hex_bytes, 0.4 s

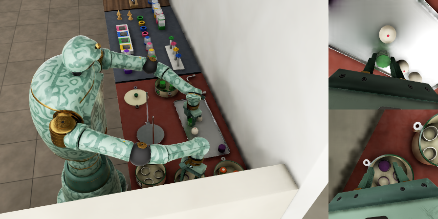R 130 1272 784, -19 94 -28, -82 0 58, 53. L 176 1323 1216, 1 100 1, 53 1 -85, 37. Base. Camera 2134, 1 71 70, 100 -2 0

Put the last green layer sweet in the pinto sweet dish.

80080080080080080083B8027F47218047FE7F1AD2800800800
